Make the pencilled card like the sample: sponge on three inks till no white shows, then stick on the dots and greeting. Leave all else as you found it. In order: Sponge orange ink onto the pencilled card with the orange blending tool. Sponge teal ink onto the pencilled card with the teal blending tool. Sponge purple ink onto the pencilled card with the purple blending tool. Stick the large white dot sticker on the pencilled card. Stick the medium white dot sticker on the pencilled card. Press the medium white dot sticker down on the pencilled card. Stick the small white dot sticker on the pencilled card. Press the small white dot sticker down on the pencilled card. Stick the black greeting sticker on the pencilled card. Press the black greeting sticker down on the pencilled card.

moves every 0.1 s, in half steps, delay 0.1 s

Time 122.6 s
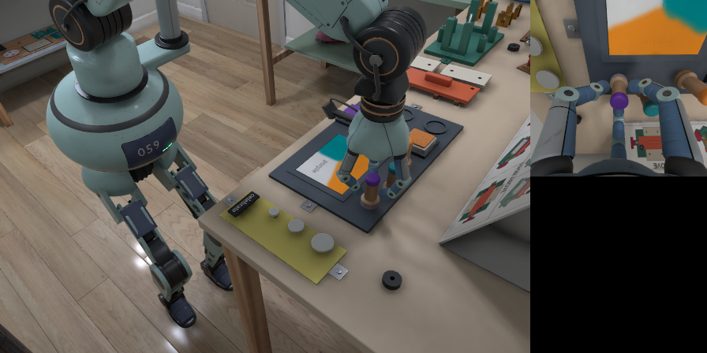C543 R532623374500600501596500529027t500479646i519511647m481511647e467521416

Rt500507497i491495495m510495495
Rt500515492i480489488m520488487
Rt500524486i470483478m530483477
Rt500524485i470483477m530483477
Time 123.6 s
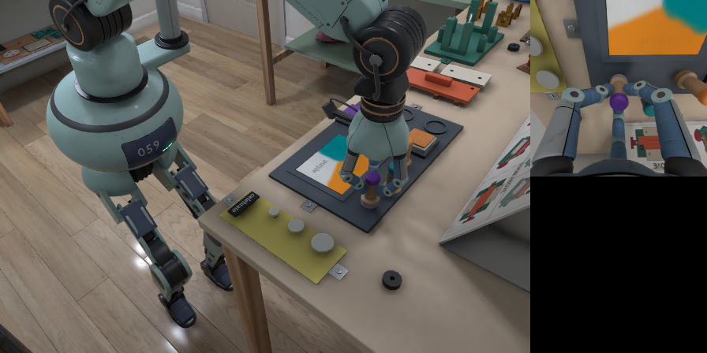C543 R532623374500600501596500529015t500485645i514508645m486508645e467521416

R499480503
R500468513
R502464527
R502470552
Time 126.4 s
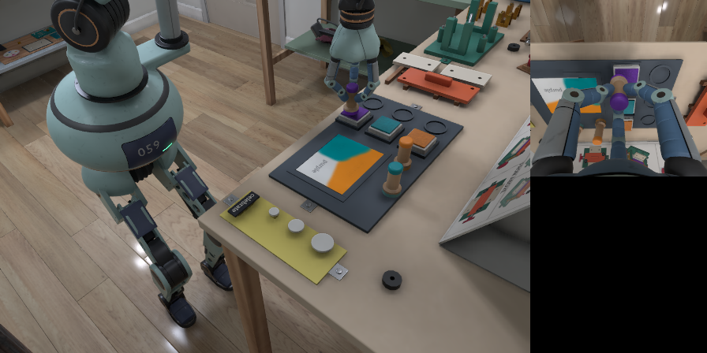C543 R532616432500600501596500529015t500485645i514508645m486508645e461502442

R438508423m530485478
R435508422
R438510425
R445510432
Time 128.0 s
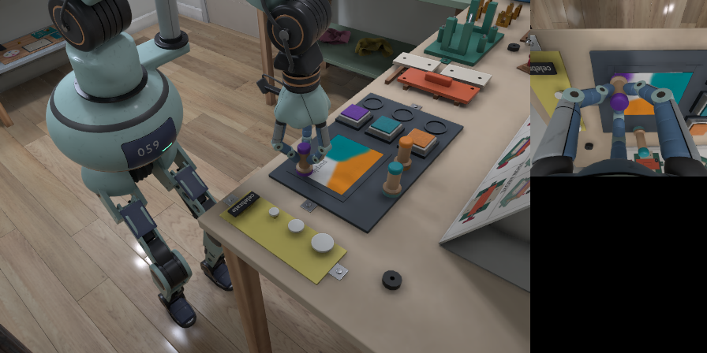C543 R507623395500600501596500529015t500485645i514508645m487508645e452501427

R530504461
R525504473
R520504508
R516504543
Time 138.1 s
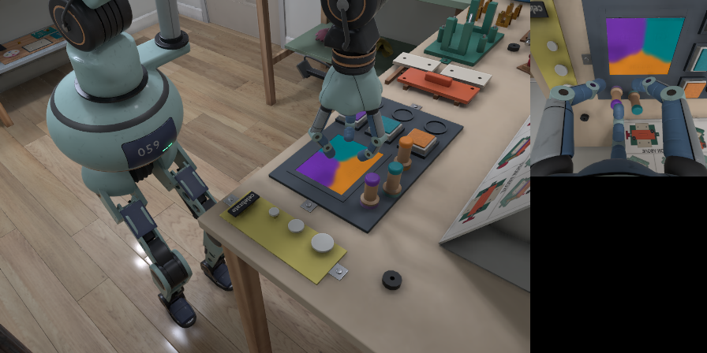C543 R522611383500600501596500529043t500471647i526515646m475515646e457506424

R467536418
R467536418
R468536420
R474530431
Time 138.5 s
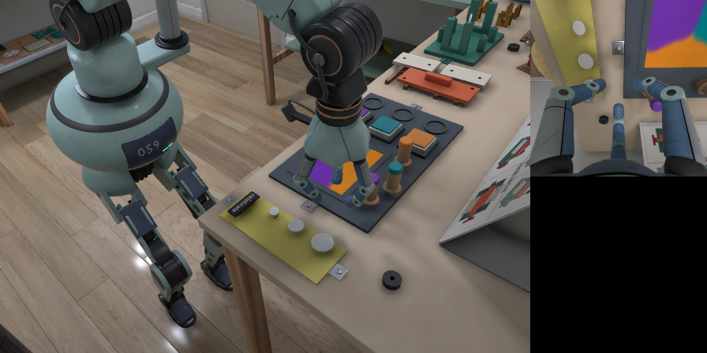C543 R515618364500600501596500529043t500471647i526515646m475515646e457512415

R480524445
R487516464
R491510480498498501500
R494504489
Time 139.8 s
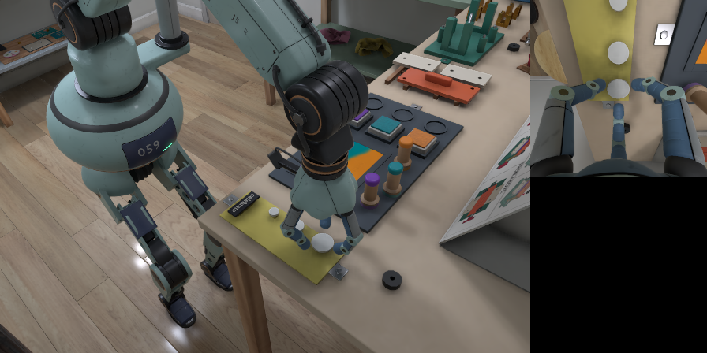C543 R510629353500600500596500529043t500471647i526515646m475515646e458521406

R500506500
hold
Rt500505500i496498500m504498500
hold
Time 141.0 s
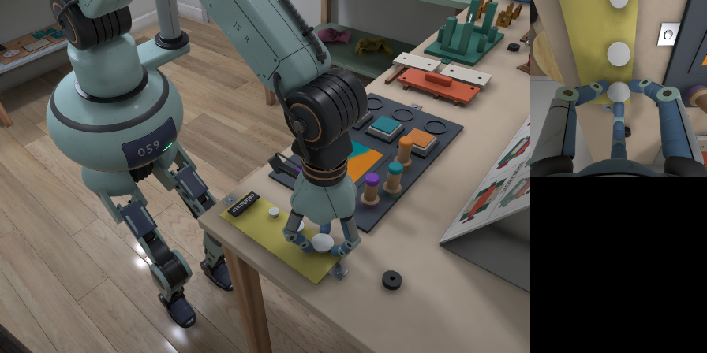C543 R510631352500600500596500529034t500475647i522513647m479513646e458522406

R501500504t500501500
R499498504t500499500i501500500
R499496503
R501488502
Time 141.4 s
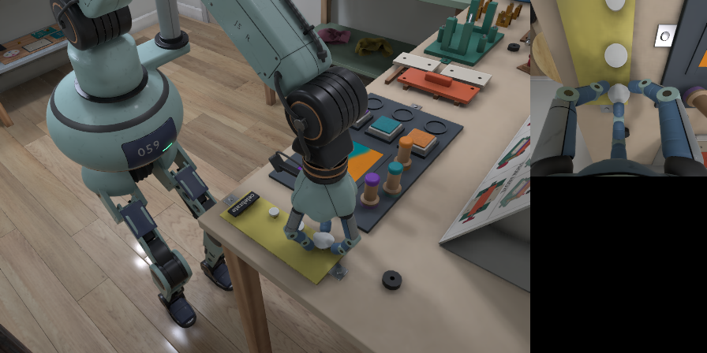C543 R510631353500600500596500529032t500476646i521512646m480512646e458521406

R501482502
R501478504i499500500
R501478504t500501500
R501486502
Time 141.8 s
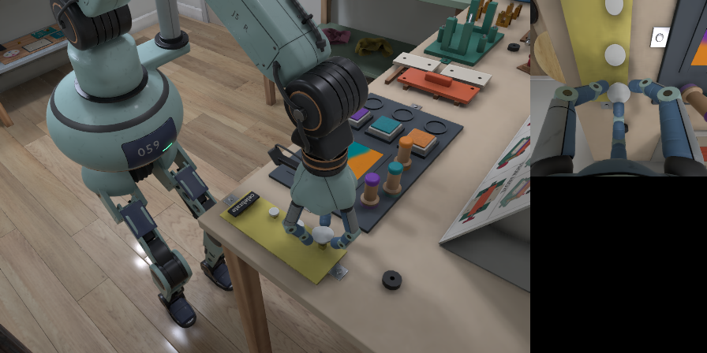C543 R510627354500600500596500529033t500475646i522512646m480512646e458519407

hold
hold
R501500510
R504500526
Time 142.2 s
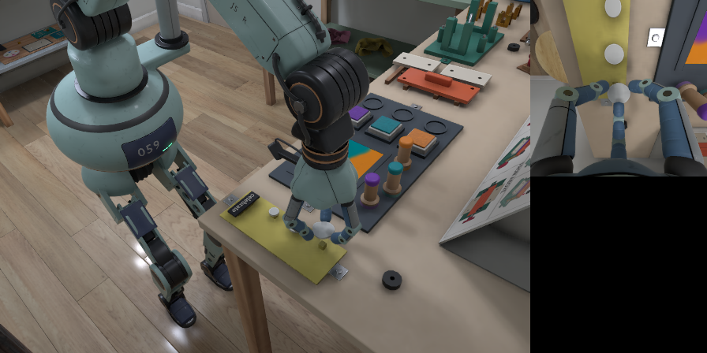C543 R510625354500600500596500529033t500476646i521513646m480512646e457519408

R507498548
R507500569
R510500589
R513500601
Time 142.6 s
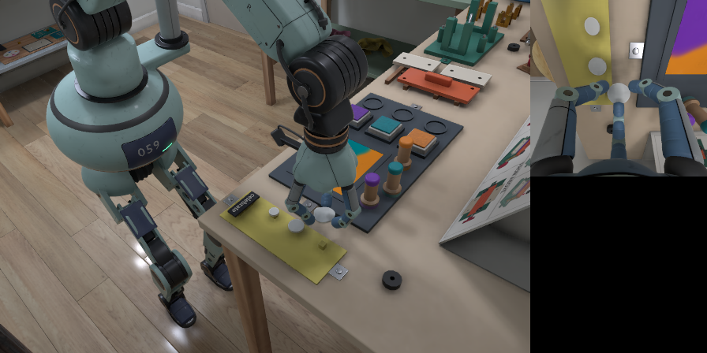C543 R511625364500600500596500529033t500476646i521513646m480512646e457514412

R519498599
R525498591t500500501
R537500576
R545502557
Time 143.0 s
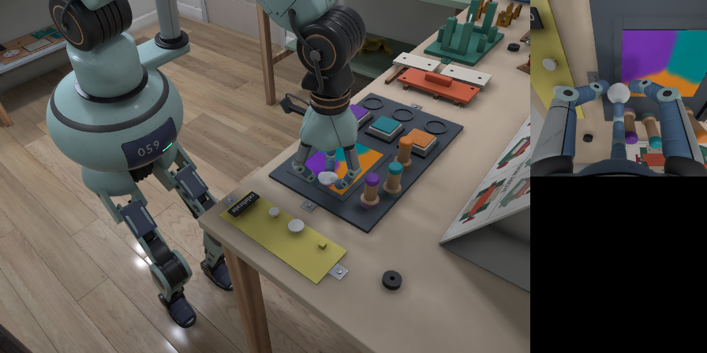C543 R516625386500600500596500529033t500476647i521513646m480512646e458508422

R551504540t500501500
R546508527
R532516515
R519522507t500500499
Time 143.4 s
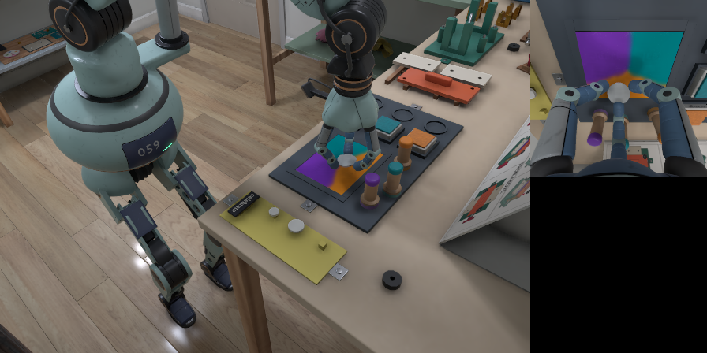C543 R526626395499600500596501529033t500476647i521513646m480512646e464511426

R508518504
R503512501t500498499i501500500m498501500
hold
Rt500497500i503501500m497502500
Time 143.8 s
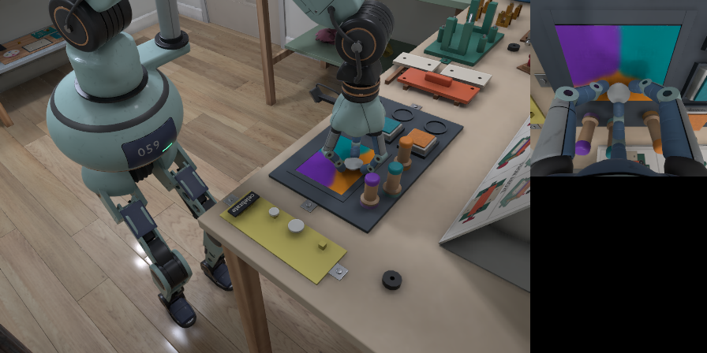C543 R529630396500600500596500529033t500475647i521513646m479512646e466514425

Ri502501500m499501500
Rt500497500i503502500m498501500
Rm498501500
hold
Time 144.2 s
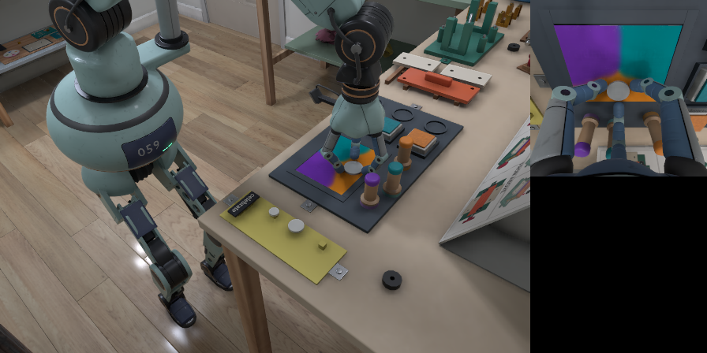C543 R529630396500600500596500529039t500472647i524514646m477514646e466514425

hold
hold
R500490500m499500500
R497480503
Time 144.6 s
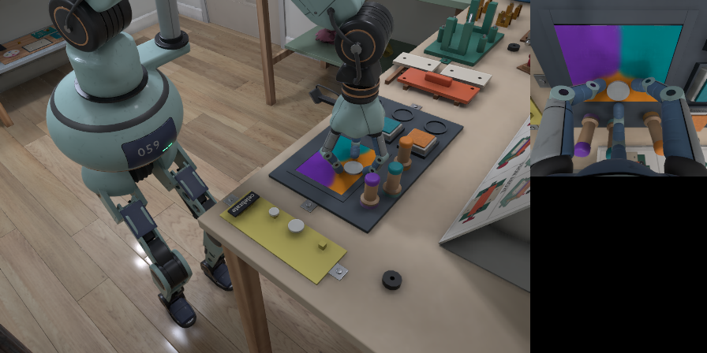C543 R529630396500600500596500529042t500471646i525515646m475514646e466514425

R483482514
R474490523
R476504522
R484514516
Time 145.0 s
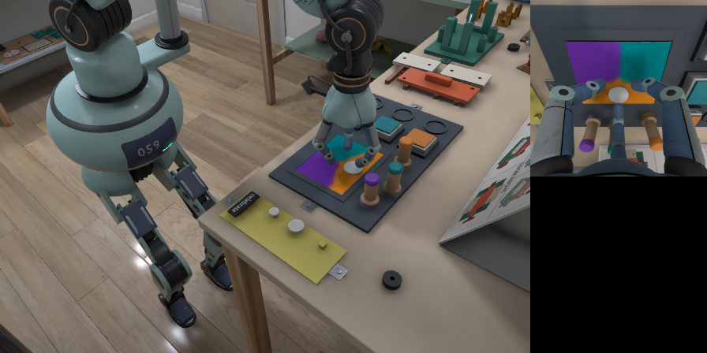C543 R525627400500600500596500529042t500471646i525515646m475514646e463510427

R494516506
R497512499
R494506489
R492504482
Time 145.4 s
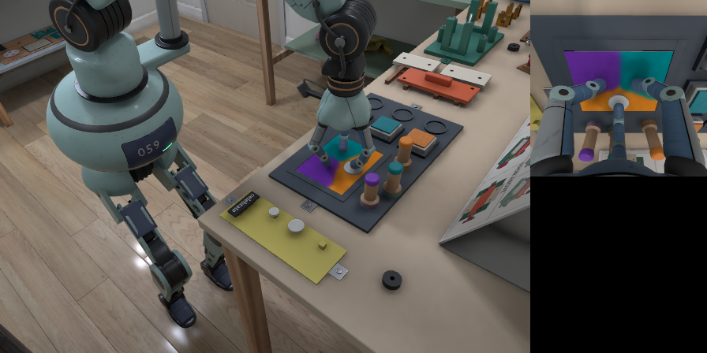C543 R523629401500600500596500529042t500471646i525515646m476515646e463510428

R506504487
R521504500
R519502515m497501502
R510502524m496503502
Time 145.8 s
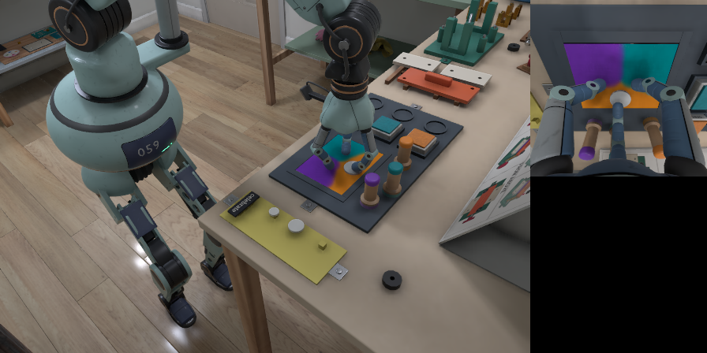C543 R525630399500600500596500529040t500471646i525515646m477512645e464511427

R495502525m497504502
R484504522m499505502
R476506510
R473506496m507502500
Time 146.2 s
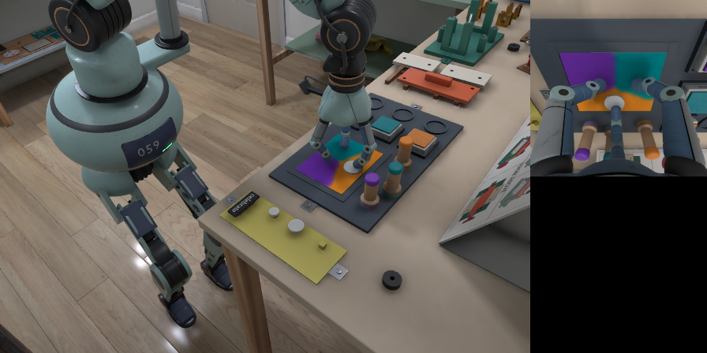C543 R524629403501600499596500529048t500471646i525515646m466515648e463509429

R482508483m511499499
R490508476m512494498
R495508483m511492498
Rm508488498
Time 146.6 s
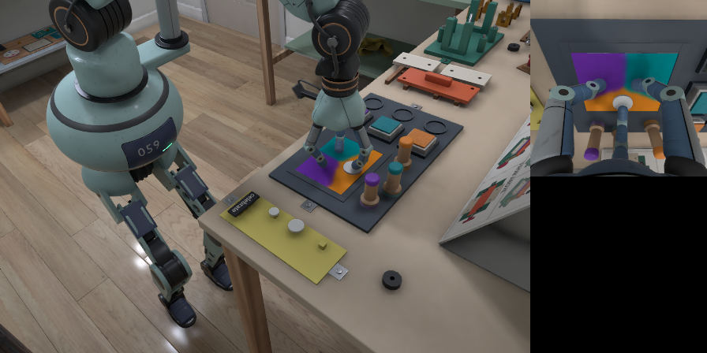C543 R522629399501600499595499530047t500471646i525515646m474524648e462508428

Rm506487498
Rm506486497
R494504500t500504500i497498500m501488498
R494496500t500506498i493496497m507487496
R496482495t500507498i491495497m505495498
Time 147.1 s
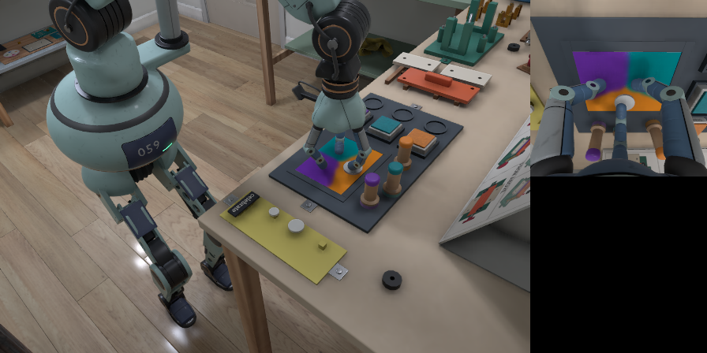C543 R521629399500600500596500530040t500471646i525515646m478515646e462509427

R488472475t500506498i491495497m507496498
R474472452t500497501i503501502m497502502
R462482428t500504499i495497499m505497499
R454492414t500496502i505503503m495503503
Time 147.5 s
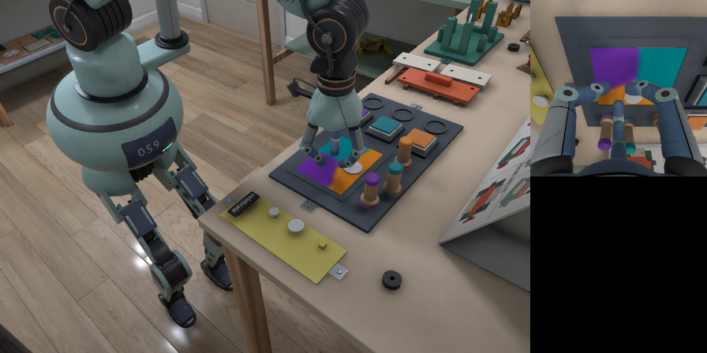C543 R518624394500600500596500529025t500478645i517510644m483510644e459507426

R449500407
R449502407t500496502
R457500419
R464500432
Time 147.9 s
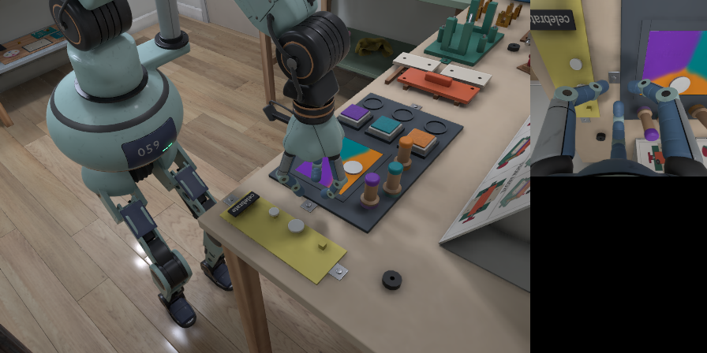C543 R507624374500600501596500529033t500475646i521512647m479512647e454508418

R472502452
R485500473i501500500
R494500487
hold
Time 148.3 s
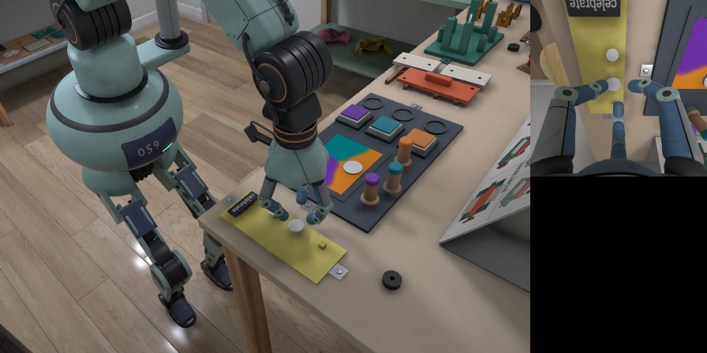C543 R501624363500600501596500529035t500474647i521512647m478513647e452509413

hold
hold
R497510499
R494520496
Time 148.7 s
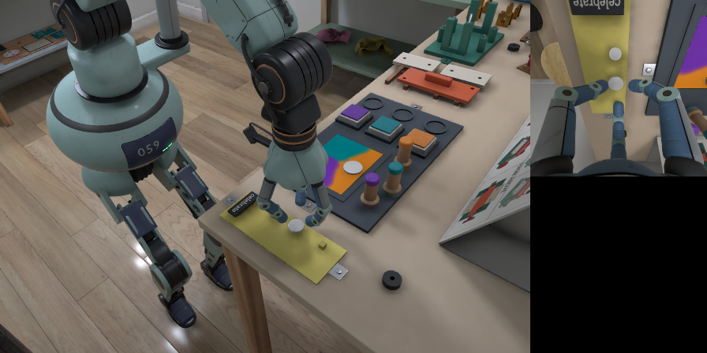C543 R500624363500600500596500529035t500474647i522512647m478513647e452509413

R494526496
R497528499
R500524500
R500514500
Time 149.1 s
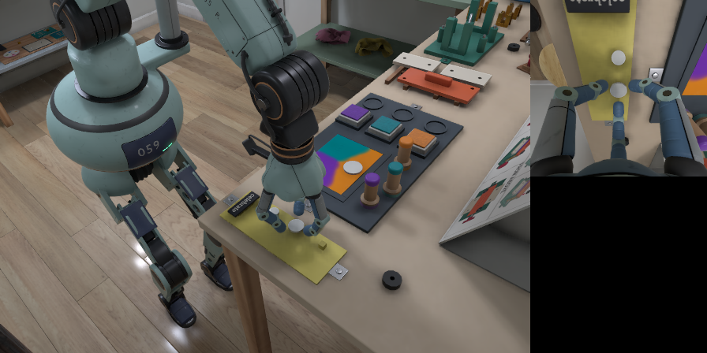C543 R500630362500600500596500529035t500474647i522512647m478513647e453512411

R498506501
hold
hold
Rt500506500i495497500m505497500
hold
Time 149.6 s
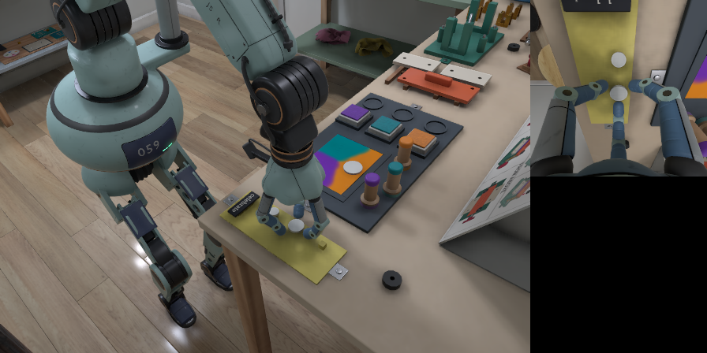C543 R499631362500600500596500529035t500474647i522512647m478513647e453512410

Rt500506500i495497500
Rt500502499i497499499m502499499
Rt500501499i498499499m502499499
Rt500501499
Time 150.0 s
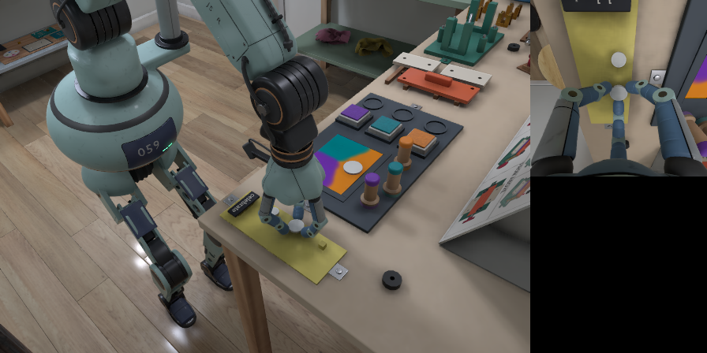C543 R499631362500600500596500529025t500480647i518510647m482510647e453512410

hold
hold
R501500502
R501500504
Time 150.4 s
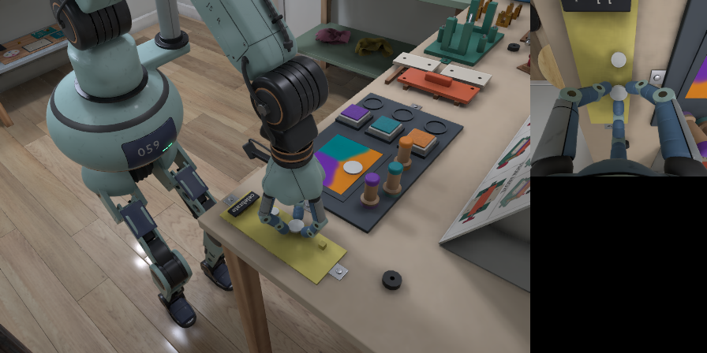C543 R499631362500600500596500529024t500480646i517510647m482510647e453512410

R502500506
R501498504
R501494502
R501488502
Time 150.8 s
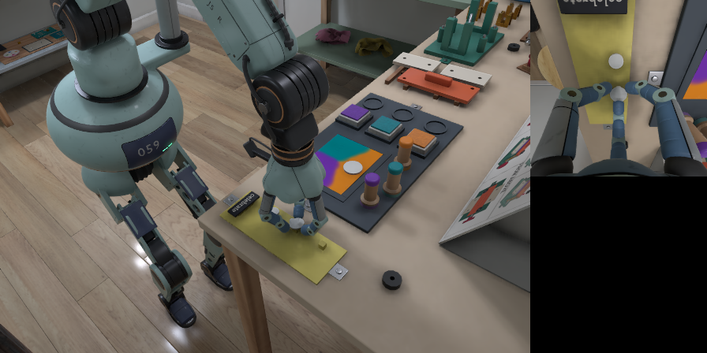C543 R500631363500600500596500529023t500480646i517510646m483510646e453512411

R501482504
R501478504
R501478504
R501486502
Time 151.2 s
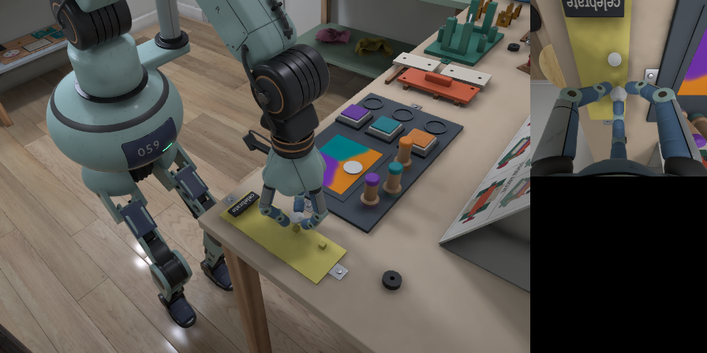C543 R500627364500600500596500529023t500480646i517510646m483510646e452510412

hold
hold
hold
R505500509
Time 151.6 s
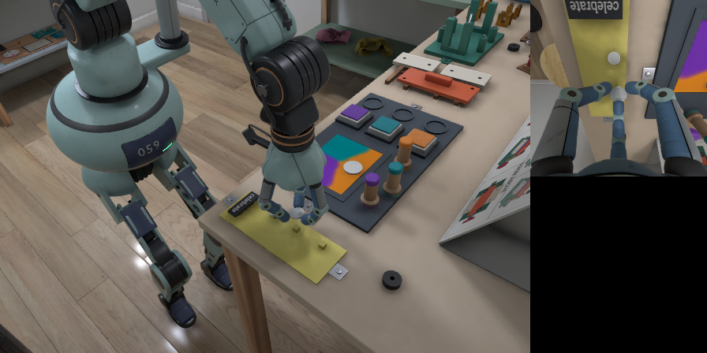C543 R500625364500600500596500529023t500480646i517510646m483510646e452509413

R512500519
R522500535
R532500553
R542500571
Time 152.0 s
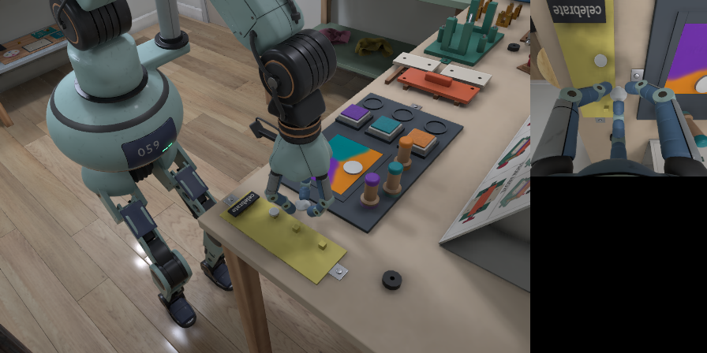C543 R504625370500600500596500529023t500480646i517510646m483510646e453509415

R549500581
R553500586
R551500587
R549500581
